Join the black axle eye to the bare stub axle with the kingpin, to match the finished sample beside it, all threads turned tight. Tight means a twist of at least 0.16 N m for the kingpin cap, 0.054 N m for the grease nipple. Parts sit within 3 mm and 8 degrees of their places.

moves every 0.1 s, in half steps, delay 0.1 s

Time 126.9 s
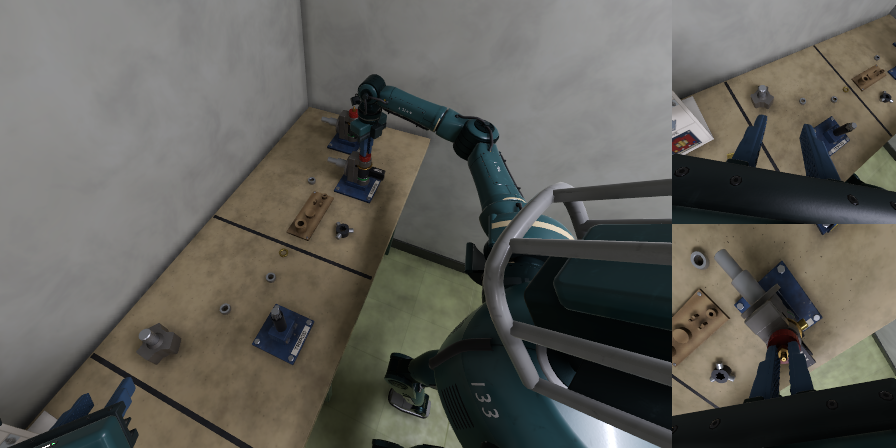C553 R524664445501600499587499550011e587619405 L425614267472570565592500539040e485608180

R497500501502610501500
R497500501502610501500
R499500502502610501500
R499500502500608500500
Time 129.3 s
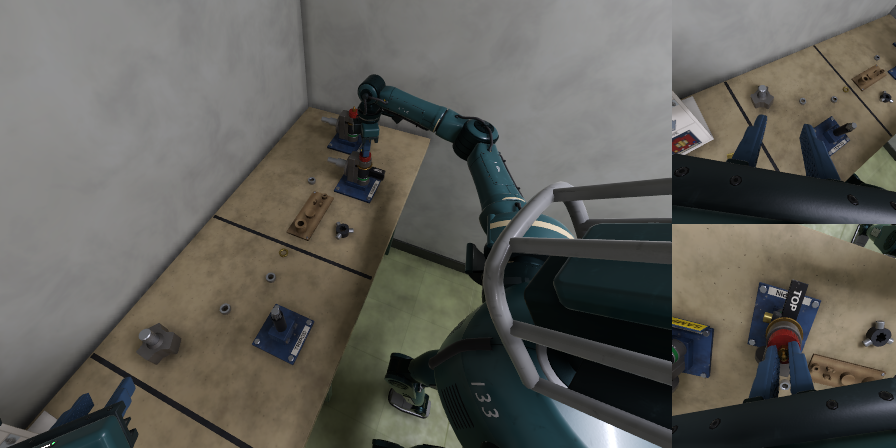C553 R523665445501600500510500400017e587620405 L425614267472570565592500539040e485607180

R500500500500500500500
R500496500
R500476500500498500500
R501454496500496500500
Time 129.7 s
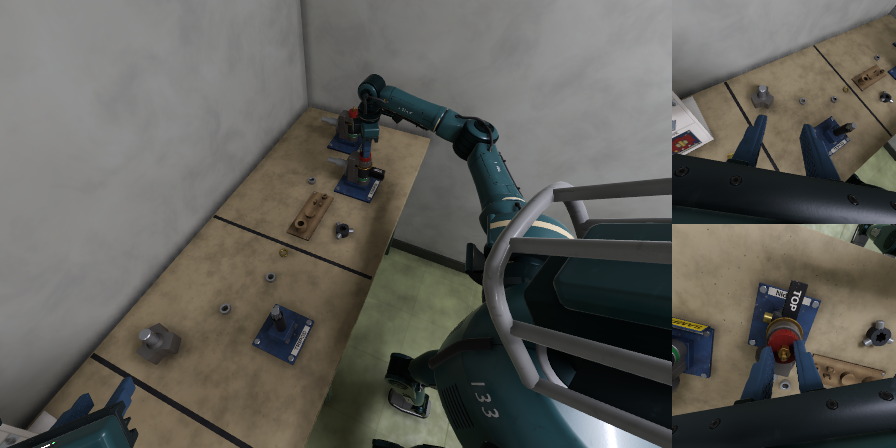C553 R523663445501600500510500401023e587619405 L425614267472570565592500539040e485607180

R509446480500486500500
R520452460500474500500
R531464441500466500500
R536476430500464500500
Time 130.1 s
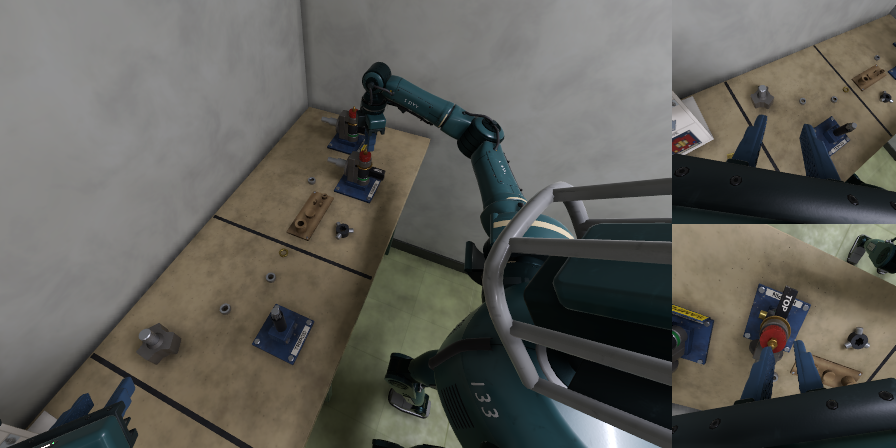C553 R526653439501600500523500403023e589618405 L425614267472570565592500539040e485607180

R532482435500468500500
R525486451500476500500
R513492475498486499500
hold
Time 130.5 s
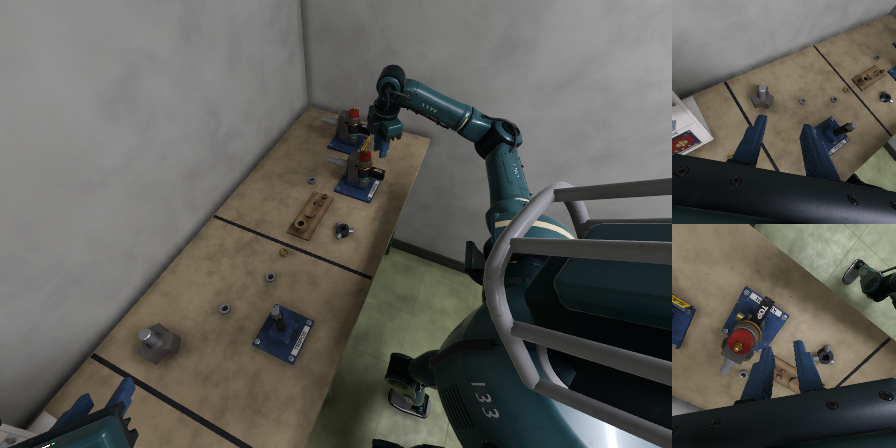C553 R533650427500600501543501410023e601619404 L425614267472570565592500539040e485607180

hold
R498500499
hold
hold
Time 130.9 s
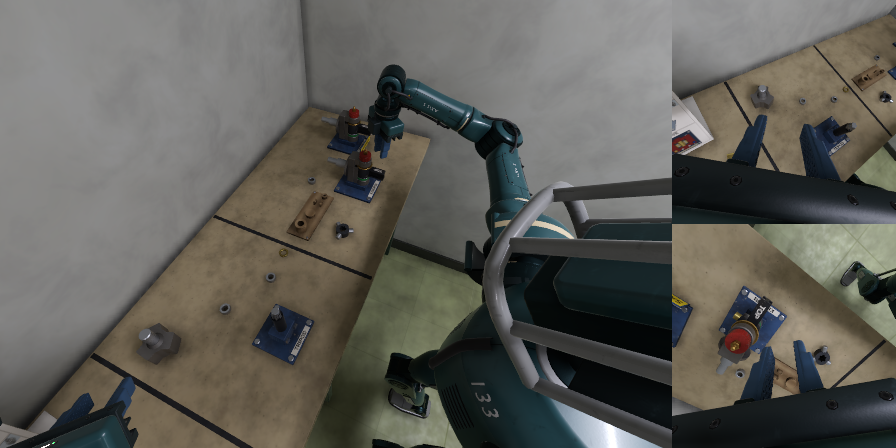C553 R533650427501600500543500410023e601619404 L425614267472570565592500539040e485607180

hold
hold
hold
hold
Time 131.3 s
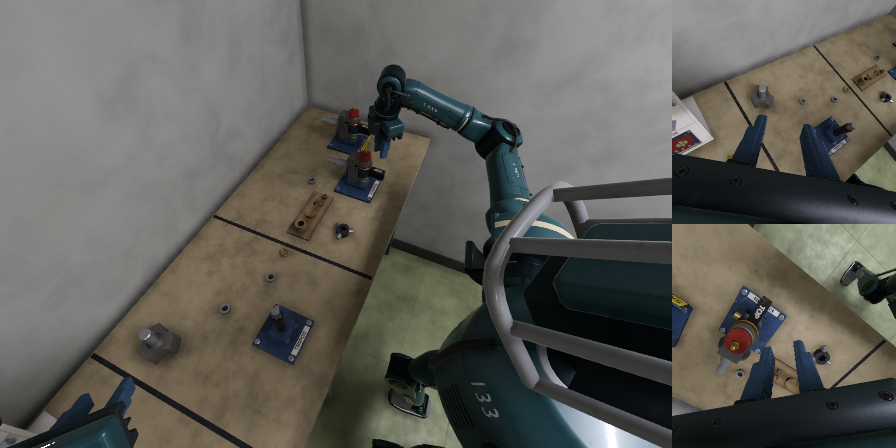C553 R533650427501600500543500410023e601619404 L425614267472570565592500539040e485607180

hold
